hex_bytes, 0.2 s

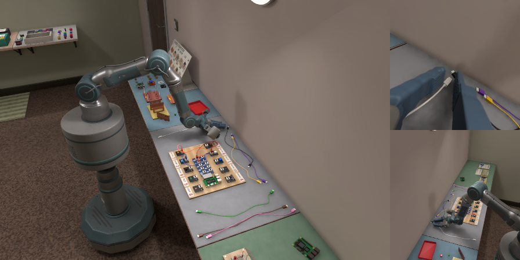R 143 1037 1477, 85 42 33, 44 -21 -87, 22. Base. Camera 1063, -2 58 81, 100 3 0

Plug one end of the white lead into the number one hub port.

7EE7EF814800800800C0B800800800
